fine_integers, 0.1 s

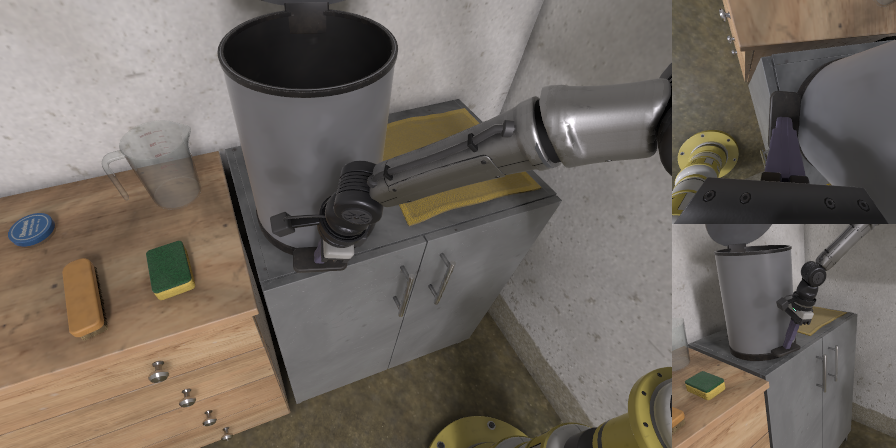R 425 375 880, 35 12 -93, 91 -29 31, 0. Camera 72 474 1402, 60 -22 -77, -34 -94 0
42487,37547,87990,23646,17970,5417,0

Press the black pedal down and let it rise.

41956,37727,89913,23653,17962,5418,47
